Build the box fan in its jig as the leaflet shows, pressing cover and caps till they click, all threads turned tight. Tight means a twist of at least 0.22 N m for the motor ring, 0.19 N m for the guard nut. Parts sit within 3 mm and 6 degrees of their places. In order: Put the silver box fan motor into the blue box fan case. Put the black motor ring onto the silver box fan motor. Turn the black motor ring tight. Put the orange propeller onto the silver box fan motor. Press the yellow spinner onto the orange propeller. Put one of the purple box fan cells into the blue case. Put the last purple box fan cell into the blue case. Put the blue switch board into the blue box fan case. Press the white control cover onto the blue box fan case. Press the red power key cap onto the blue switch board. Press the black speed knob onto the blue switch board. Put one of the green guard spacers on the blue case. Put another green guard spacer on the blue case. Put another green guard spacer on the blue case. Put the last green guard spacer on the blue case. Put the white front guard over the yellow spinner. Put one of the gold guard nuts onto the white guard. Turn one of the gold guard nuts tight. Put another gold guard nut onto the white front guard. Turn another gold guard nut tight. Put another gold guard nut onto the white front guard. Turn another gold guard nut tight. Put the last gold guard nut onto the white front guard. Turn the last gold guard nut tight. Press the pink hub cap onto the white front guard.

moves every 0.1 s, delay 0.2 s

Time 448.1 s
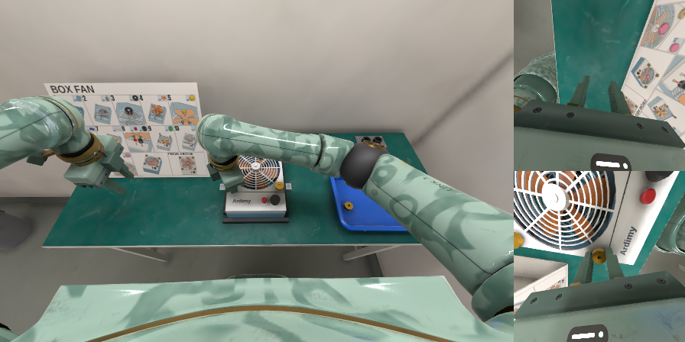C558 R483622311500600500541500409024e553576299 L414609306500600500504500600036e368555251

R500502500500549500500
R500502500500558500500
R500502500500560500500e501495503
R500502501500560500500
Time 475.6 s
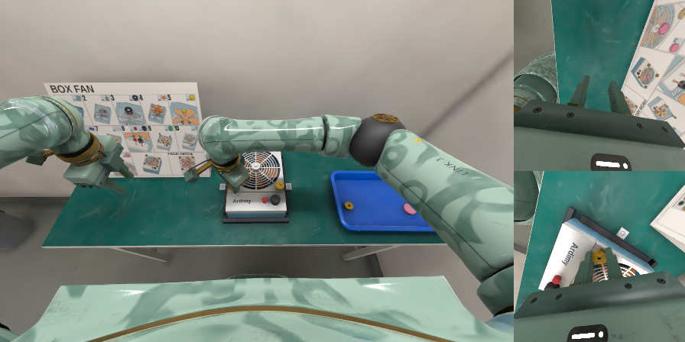C558 R483623311500600500446500584022e555563305 L414609306500600500504500600036e368554250

R500500500500556500500
R500500500500555500500
R500501501501555500500
R500501501501557500500
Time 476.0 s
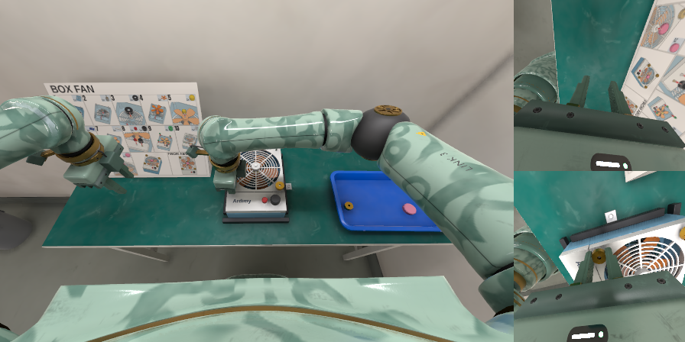C558 R483623311500600500525500597022e555559306 L414609306500600500504500600036e368554251

R500501501501557500500
R500501501501552500500e499494501
R500501501501534500500
hold
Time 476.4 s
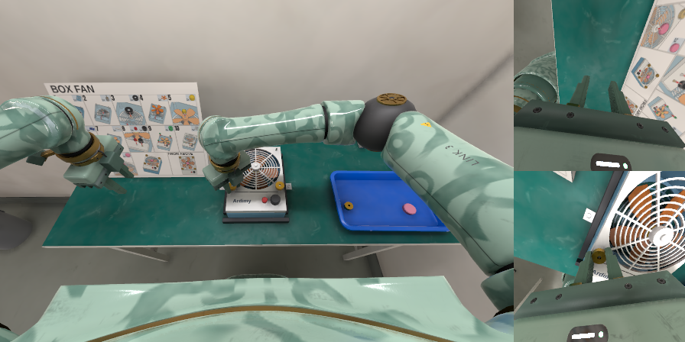C558 R483623311500600499588500547022e554555307 L414609306500600500504500600036e368554251

hold
R501501501500502500500
R501501501500502500517
hold
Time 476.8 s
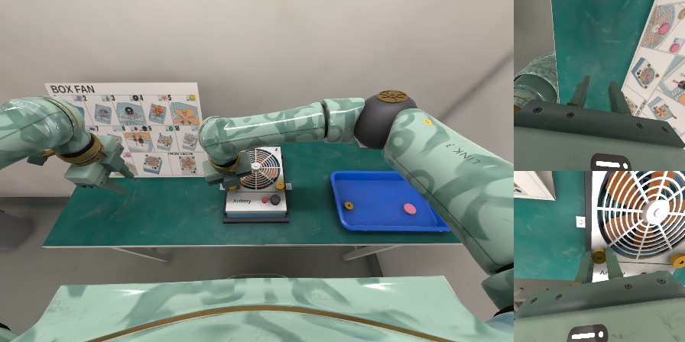C558 R483623311500600500596500529022e554555307 L414610306500600500504500600036e368555251

hold
hold
hold
hold
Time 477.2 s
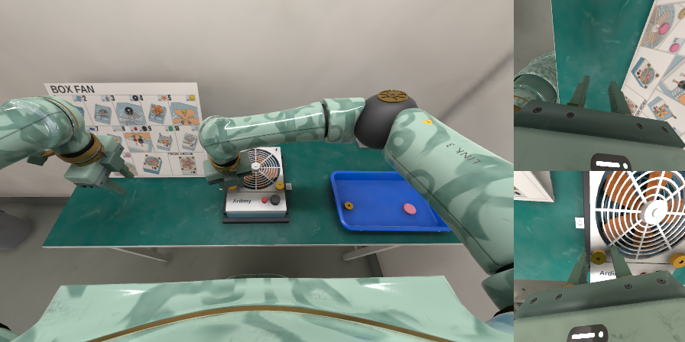C558 R483624311500600500596500528040e554555307 L414610306500600500504500600036e368555251

R499500500
R499495499
R501489499
R506480499500497500500
R513474499500493500500
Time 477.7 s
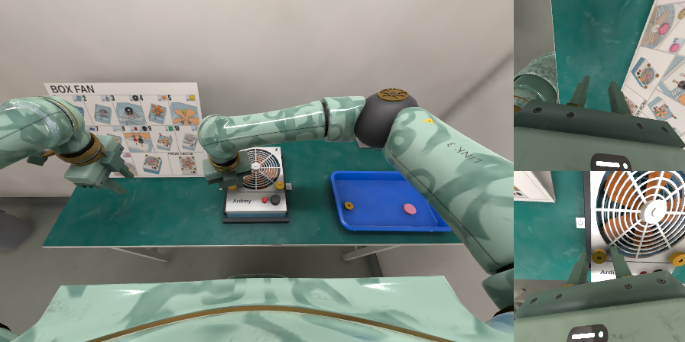C558 R483621311500600500596500527039e554553308 L414610306500600500504500600036e368555250

R530478496500484500500
R547487495500476500500
R558497494499471500500
R561506494499470499500e560511488
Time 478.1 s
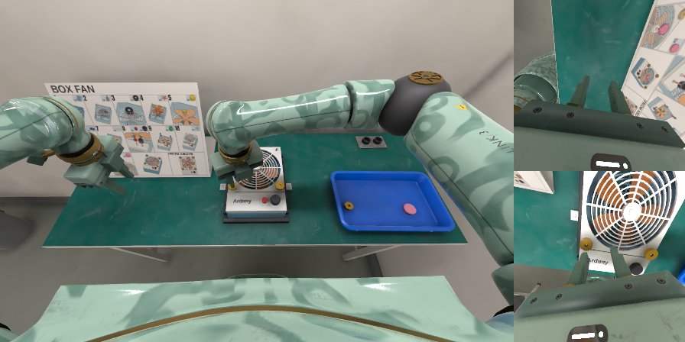C558 R496613310500600501588500548039e568548309 L414610306500600500504500600036e368555250

R562511494500469499500e561516481
R562512493500469499500e560515475
R562512493499470499500
R561513493499469499500
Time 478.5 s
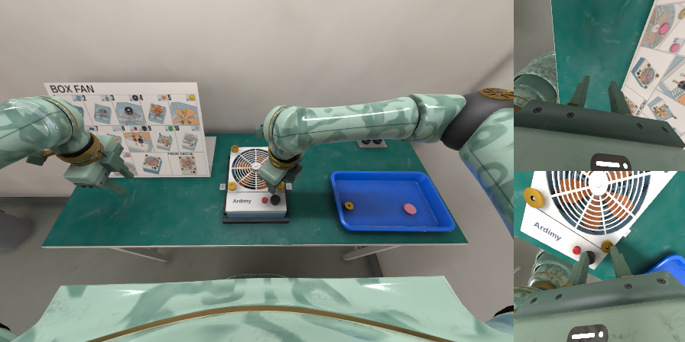C558 R522616307500600501558500582039e594553301 L414609306500600500504500600036e368554250

R561513494500469500500
R561512494500470499500
R561512493500470499500
R560513493500470499500
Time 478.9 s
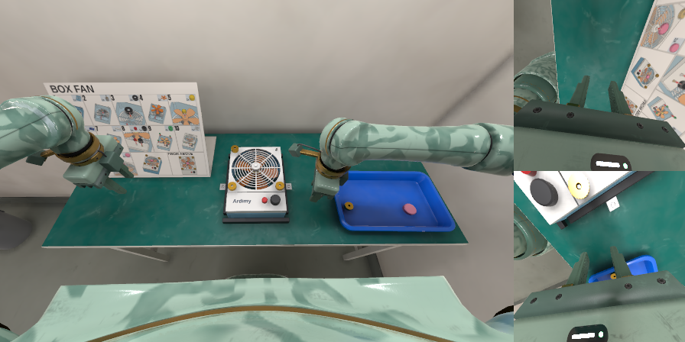C558 R549621305500600500515500599039e617555284 L414609306500600500504500600036e368554250

R553513495500474500500
R541514496500479500500
R524516497500487499500
R510516499500495499500
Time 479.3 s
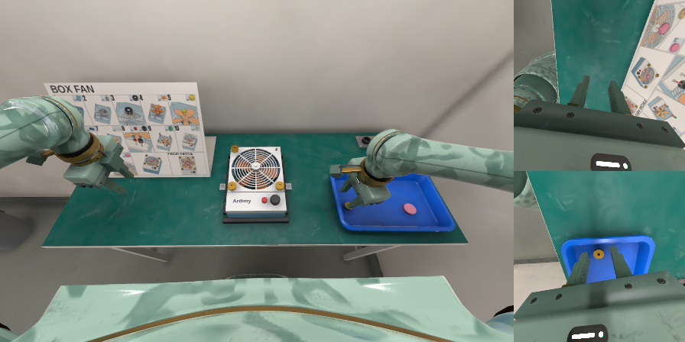C558 R571627303499600500477500597039e630553265 L414609306500600500504500600036e368554250

R503511500
hold
hold
R499499499
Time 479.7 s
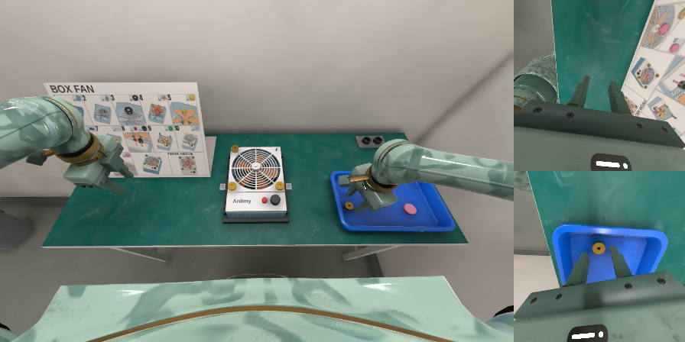C558 R574632302500600500472500596039e631554264 L414609306500600500504500600036e368554250

hold
hold
hold
R499509499
R499518499
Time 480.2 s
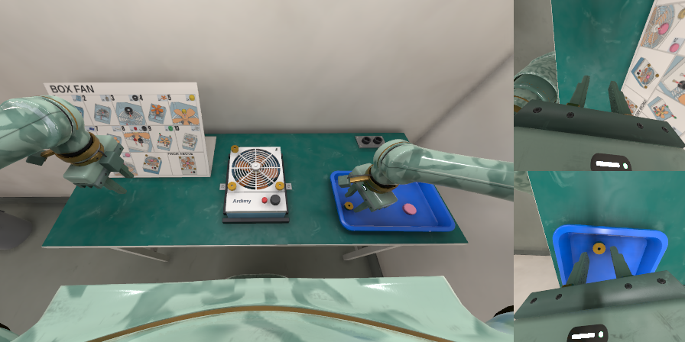C558 R574632302500600500472500596039e631554264 L414609306500600500504500600036e368554250

R500519499
R500514500
R500507500
R500502500
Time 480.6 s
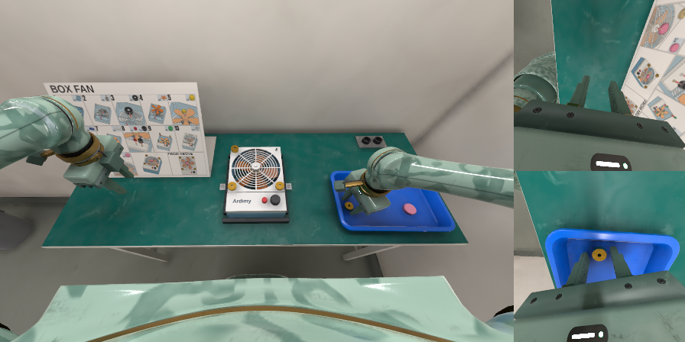C558 R573639302500600500472500596039e629558265 L414609306500600500504500600036e368554250

hold
R500500499
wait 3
R500499500500499500461
hold
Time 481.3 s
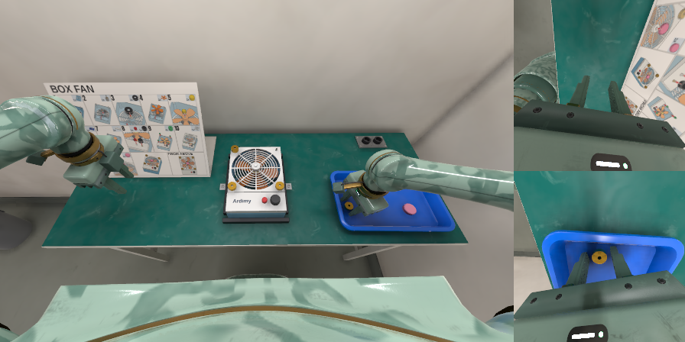C558 R573640302500600500472500596039e629558265 L414609306500600500504500600036e368554250

hold
hold
R499492500500499500500
R497477502500495500500
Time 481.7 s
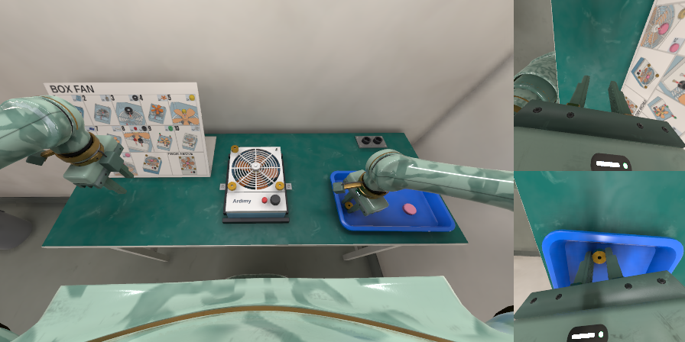C558 R573640302500600500472500596022e629558265 L414609306500600500504500600036e368554250

R488466510500484500500
R476462519500467500500
R467468526500455500500
R464478528500450500500
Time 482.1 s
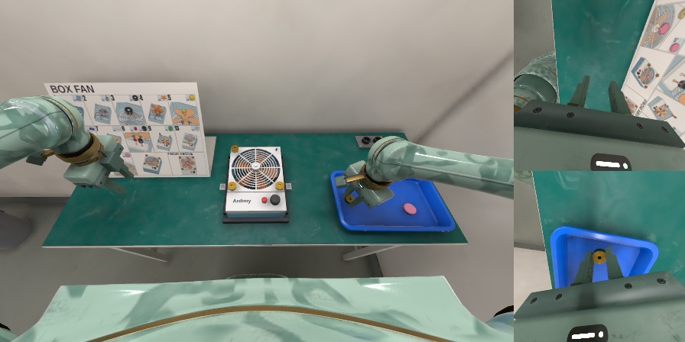C558 R568627307500600500447500585022e627555270 L414609306500600500504500600036e368554251

R462486529500447500500
R463491529501448500500
R462493530501448501500
R463493529501448501500
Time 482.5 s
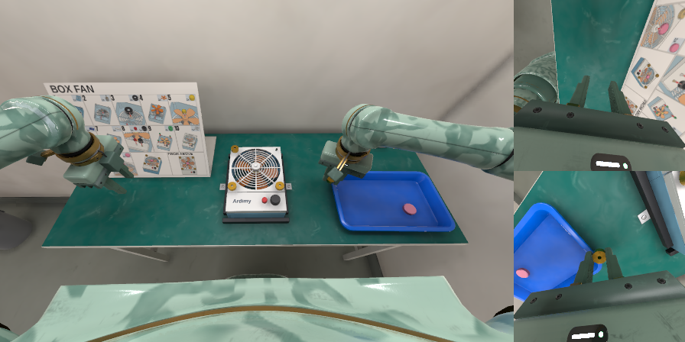C558 R552620319500600500403501524022e615557285 L414609306500600500504500600036e368554250

R463494529501447500500
R463494529501447500500
R463494529501448500500
R463493529501448500500
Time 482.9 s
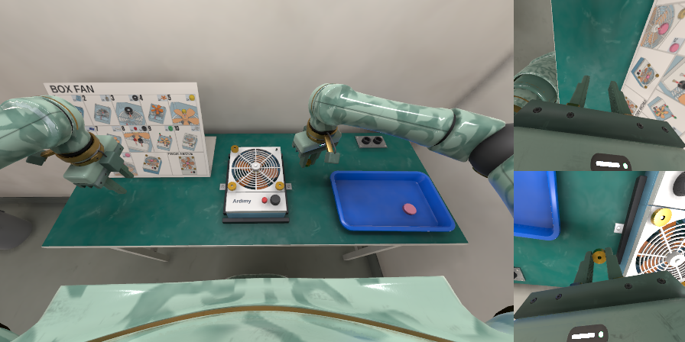C558 R536617332500600500415500447022e598559297 L414609306500600500504500600036e368554250

R466494527500452500500
R471496523500460500500
R481501516501472501500
R491506508501485501500
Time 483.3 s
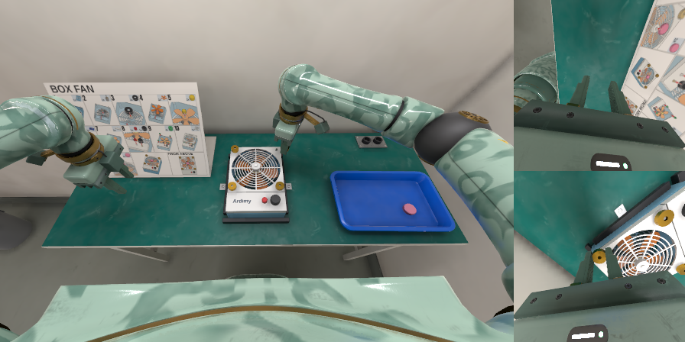C558 R521615343501600499470499405022e581561303 L414609306500600500504500600036e368554250

R498507503501494500500
hold
R500501499
hold
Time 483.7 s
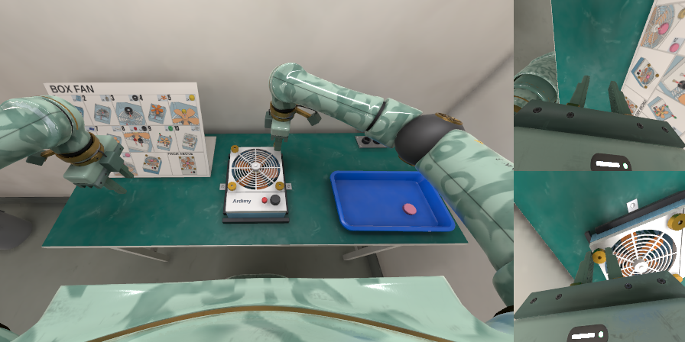C558 R518617346500600500484500401022e577563304 L414609306500600500504500600036e368554250

hold
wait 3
R499501501
R499503501500500501500
R499505500
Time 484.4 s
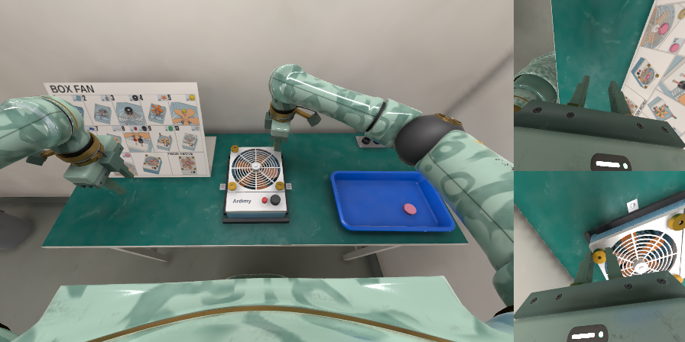C558 R518618346500600500484500401022e577563304 L414609306500600500504500600036e368554250

R500507500
R500508500
R500507500
hold
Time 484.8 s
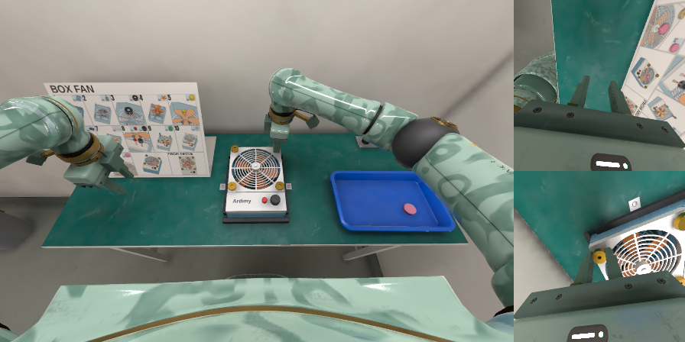C558 R518621346499600500484500401022e576565303 L414609306500600500504500600036e368554250

R500501499
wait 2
R500501499500525500500
R500501499500550500500
R500501499500558500500
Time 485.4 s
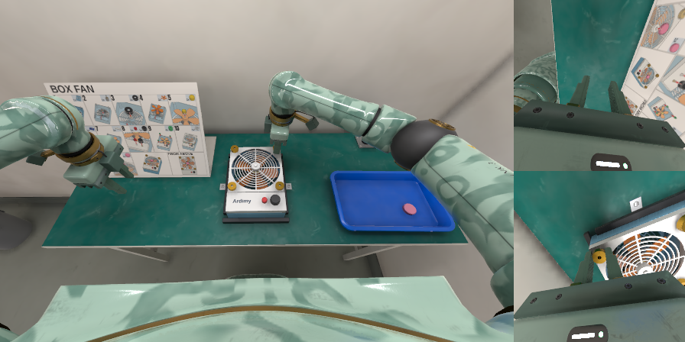C558 R518621346499600500479500402022e576565303 L414609306500600500504500600036e368554250

R500501499500559500500
R500501500500560500500e501491503
R500501500500560500500
R500501500500560500500
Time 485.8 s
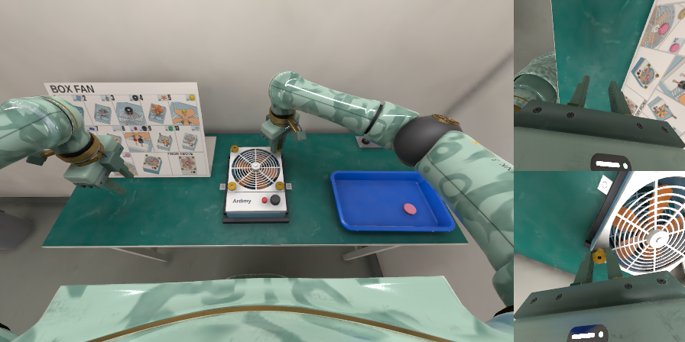C558 R518621346500600500412500452022e577562304 L414609306500600500504500600036e368554250

R500501500500560500500
R501501500500560501500
R501501500500560501500
R501501500500560500500
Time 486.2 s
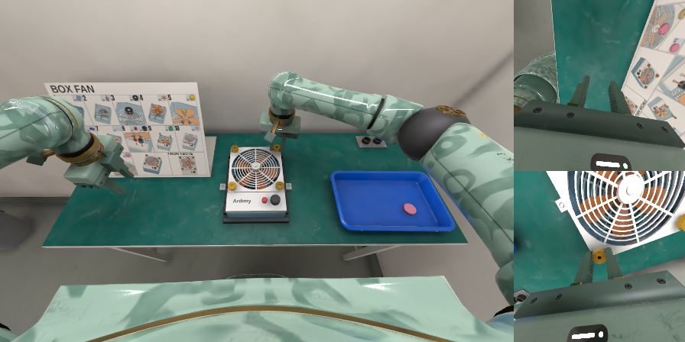C558 R518621346500600500408500538022e577559305 L414609306500600500504500600036e368554250

R501501500500560500500
R501501500500560501500
R501501500500559501500e500490503
R501501500500559501500
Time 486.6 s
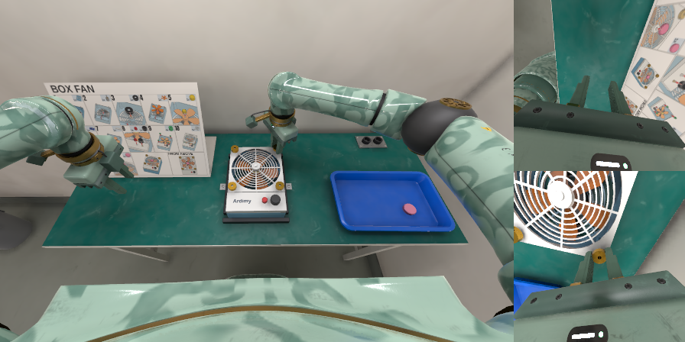C558 R518622346500600501472499596022e577556306 L414609306500600500504500600036e368554250

R501501499500560500500
R502501499499561500500
R502501499499560501500
R501501499500560500500
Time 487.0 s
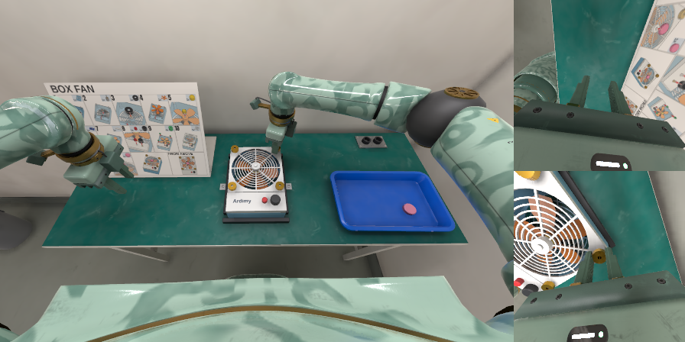C558 R517622346500600501557500582022e577552307 L414609306500600500504500600036e368554250

R501501499500559500500
R501501499499560501500
R501501499499560501500
R501501499500560501500e498488502
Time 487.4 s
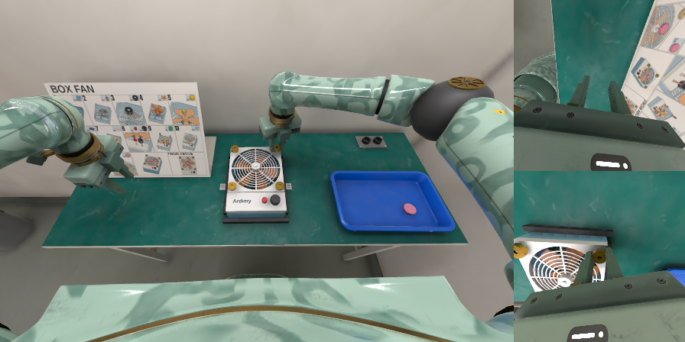C558 R518622346500600501600500508022e576548308 L414609306500600500504500600036e368554250

R501501499500560501500
R501501499500561501500
R501501499500556501500
R501501499500534501500
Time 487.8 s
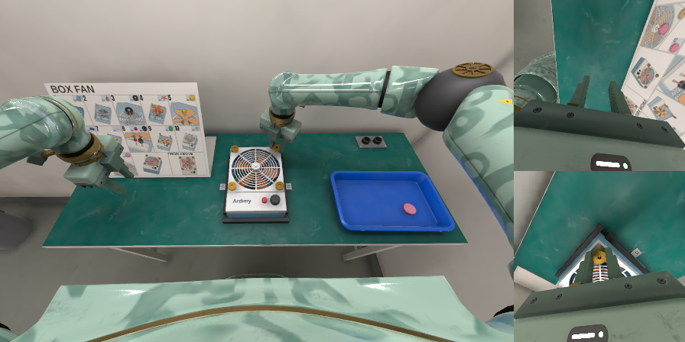C558 R518622346500600500568500427022e575543309 L414610306500600500504500600036e368555251

R500501499500512500500
R500501499500502500500
hold
R501501499500500500510
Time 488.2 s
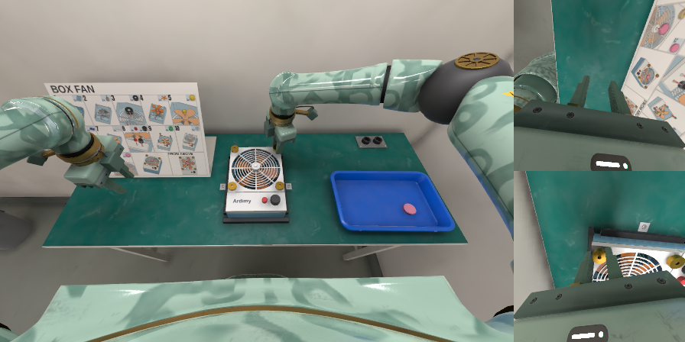C558 R518622346500600500532500405022e574542309 L414610306500600500504500600036e368555251

hold
hold
R500500500
R500499500500496500500
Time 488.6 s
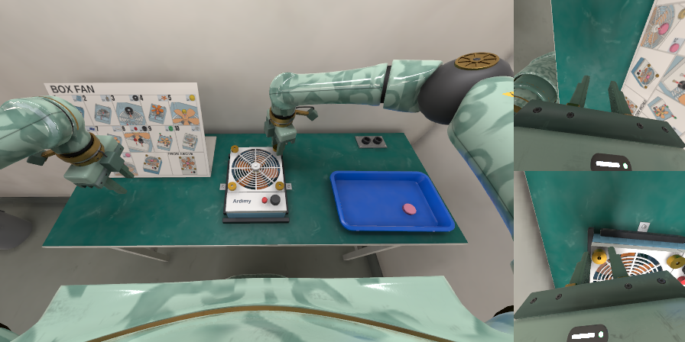C558 R518622346500600500532500405032e575542309 L414610306500600500504500600036e368555250

R499499500500475500500
R500499500500453500500
R500500499500443500500
R500500499500440500500
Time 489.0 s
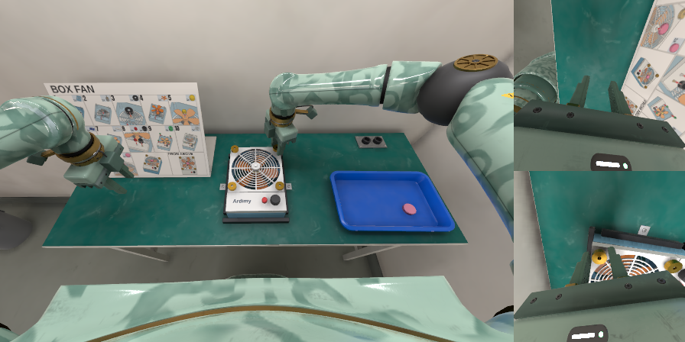C558 R518622346500600500555500416032e575544308 L414609306500600500504500600036e368555250

R500500499500440500500
R500499500501440500500
R500499500500440500500e501506499
R500499500500441499500
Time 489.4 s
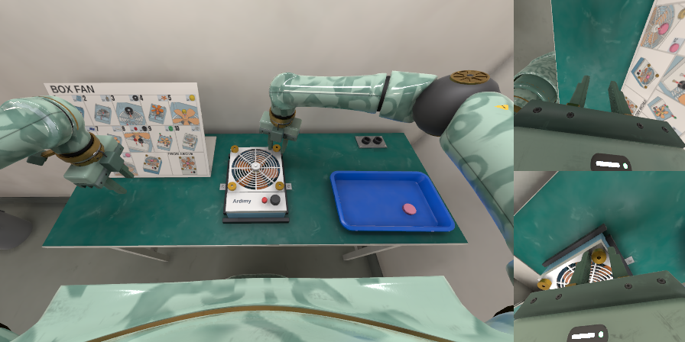C558 R518622346499600500600501491032e577549307 L414610306500600500504500600036e368555250

R500500499501441500500
R500500499500441500500
R500500499500440499500
R500500500501440500500
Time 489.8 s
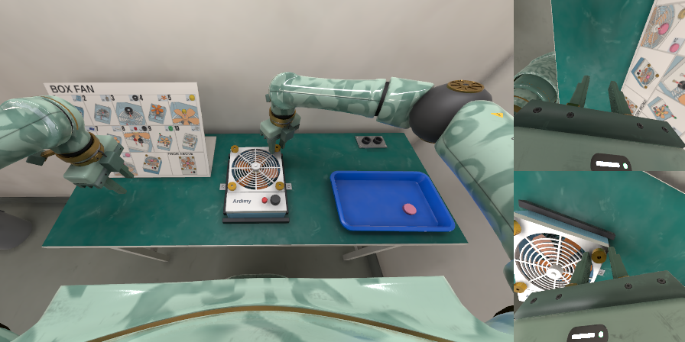C558 R518622346499600500570500572032e577552307 L414609306500600500504500600036e368554250

R500500500500441500500
R500499500500440500500
R500499499501440500500
R500499499501441500500
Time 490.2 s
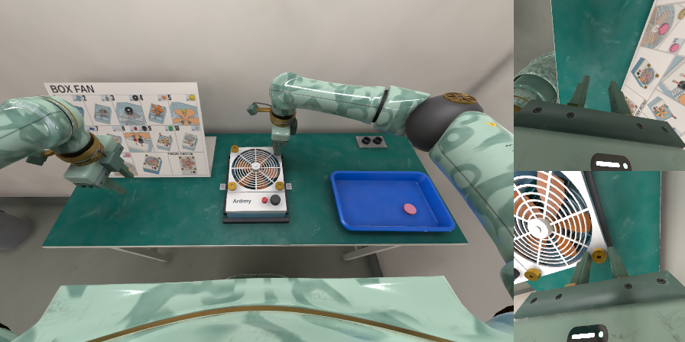C558 R518622346499600500487500599032e577556306 L414609306500600500504500600036e368554250

R500500499500440499500
R500500500500440500500
R500500500500441500500
R500499500501441500500
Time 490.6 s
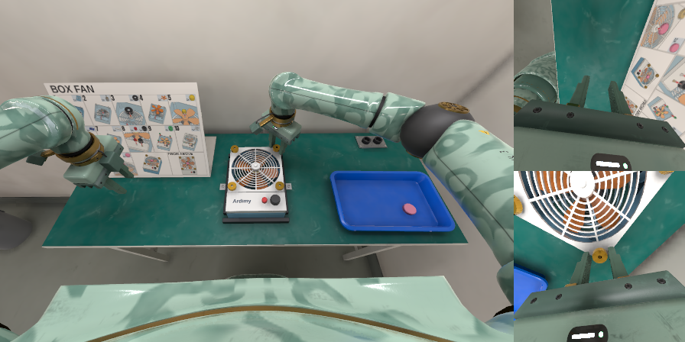C558 R518622346500600500414500551032e577560305 L414609306500600500504500600036e368554250

R500499499501441500500e500503499
R500500499500440500500
R500499500500441500500
R500499500500445500500
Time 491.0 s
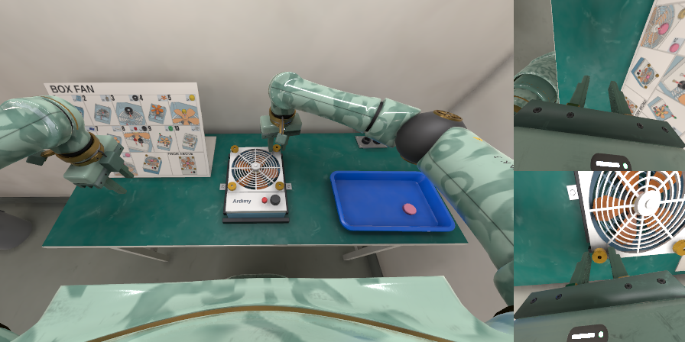C558 R518622346500600500406500465032e577562304 L414609306500600500504500600036e368554250

R500500499501466500500
R500500499
R501499500500498500500
hold
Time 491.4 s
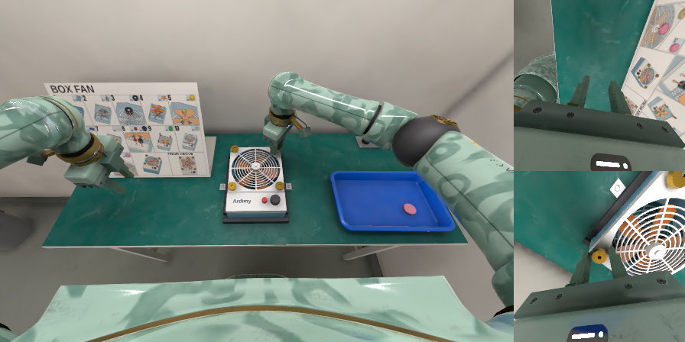C558 R518622346500600500446500416032e576564303 L414609306500600500504500600036e368554250

hold
R500500500500500500468
hold
hold
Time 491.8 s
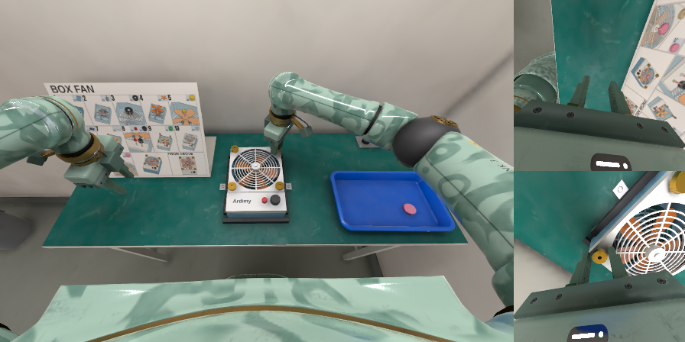C558 R518622346500600500446500416032e576564303 L414609306500600500504500600036e368555250

hold
R500499499500505500500
R500499499500525500500
R500499499500547500500
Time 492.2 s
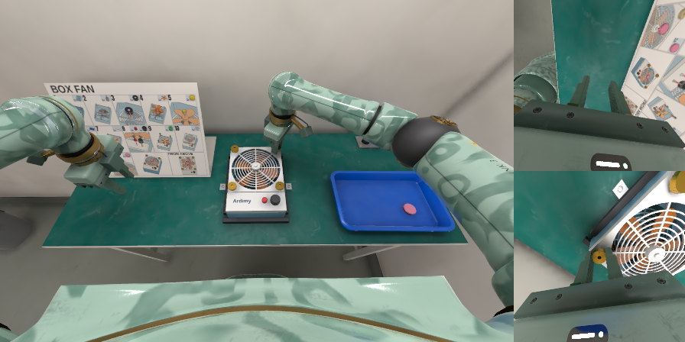C558 R518622346500600500446500416022e576564303 L414609306500600500504500600036e368555250

R500499500500557500500
R501500500500559500500
R501500500500560500500
R501500500500560500500
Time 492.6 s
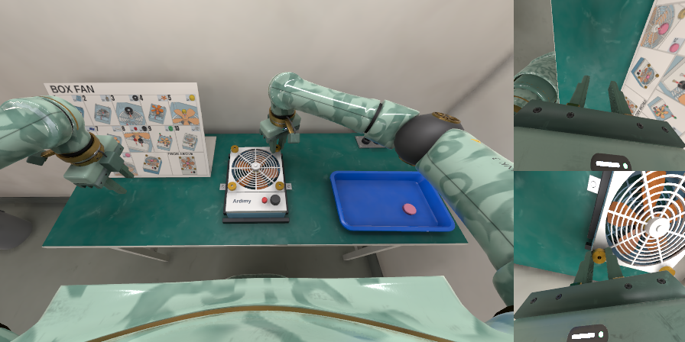C558 R518622346500600500405500470022e577562304 L414609306500600500504500600036e368555250

R501500500500560500500
R501500500500559500500
R501500500500559500500
R501500500500560500500e501489503
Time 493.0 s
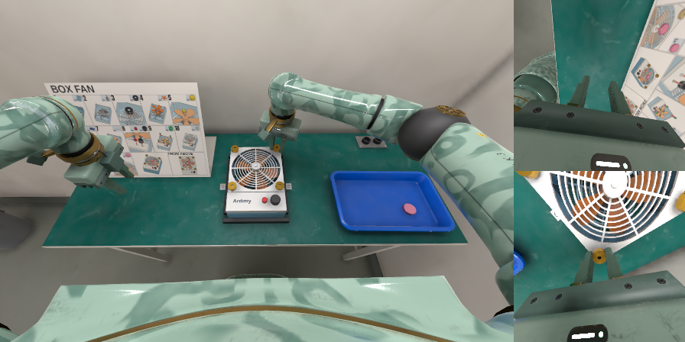C558 R518622346500600500417500556022e577559305 L414609306500600500504500600036e368555250

R501500500500560501500
R501500500500560501500
R501500499500560500500
R501500499500559500500
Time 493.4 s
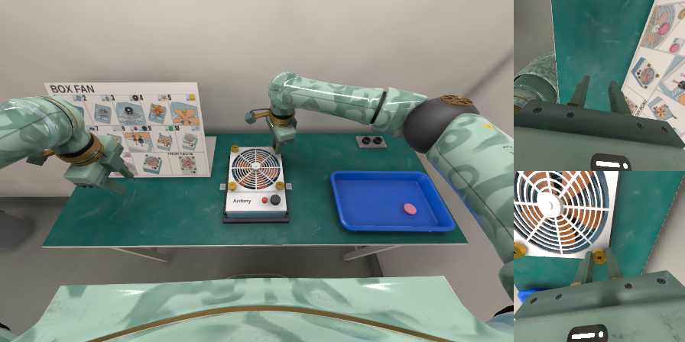C558 R518622346499600500493500600022e577555306 L414609306500600500504500600036e368554250

R501500499499559500500
R501500499499560500500
R501500499500559501500
R501500499500560501500
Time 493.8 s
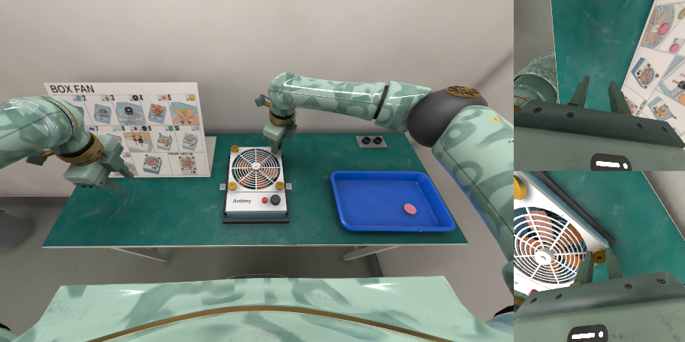C558 R518622346500600500573500568022e577551307 L414609306500600500504500600036e368554250

R501500499499560501500e499488502
R501500499499559501500
R501500499500559500500
R501500499500560500500
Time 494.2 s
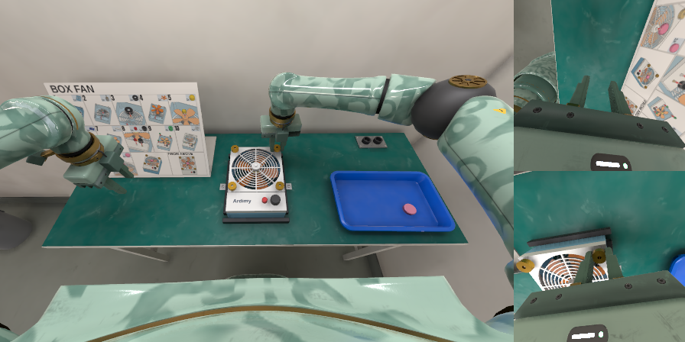C558 R518622346500600500599500485022e576547308 L414609306500600500504500600036e368554250

R501500499500560501500
R501500499500555501500
R501500499500535500500
R501500500500512500500
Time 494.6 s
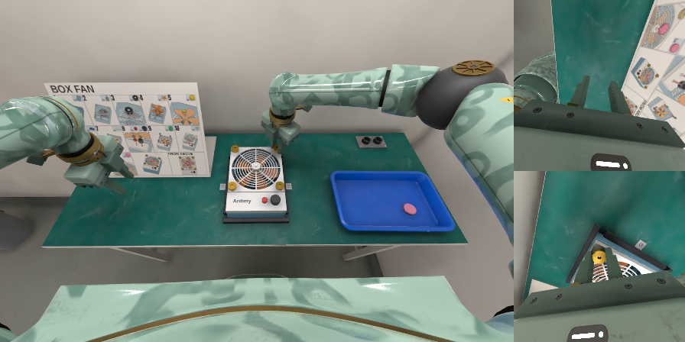C558 R518622346499600500551500414022e575543308 L414609306500600500504500600036e368554250

R501500500500502500500
hold
R501500500500500500510
hold
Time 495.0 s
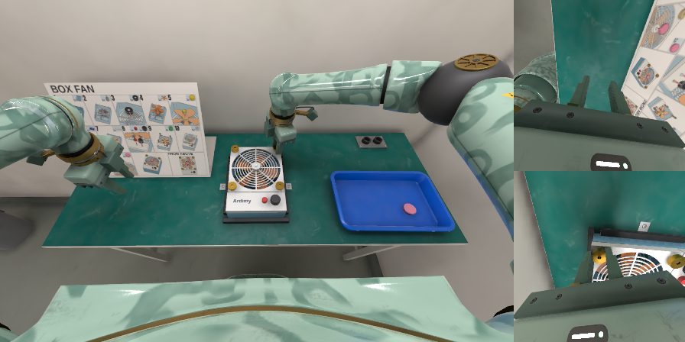C558 R518622346499600500532500405022e575542309 L414609306500600500504500600036e368554250

hold
R499499499
R499499499500495500500
R500499499500475500500
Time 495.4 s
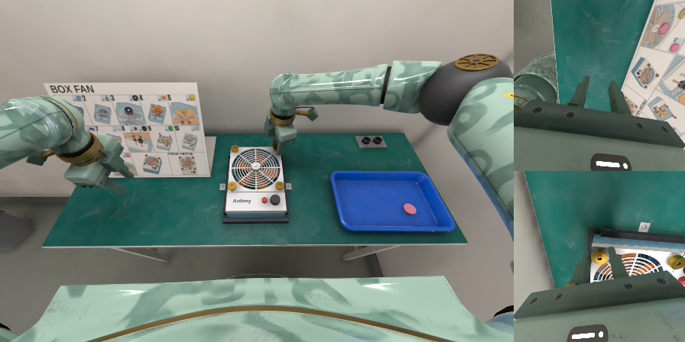C558 R518622346499600500531500405032e575542308 L414609306500600500504500600036e368554250

R500500499500453500500
R500500499500442500500
R500499500501440500500
R500500500501440500500
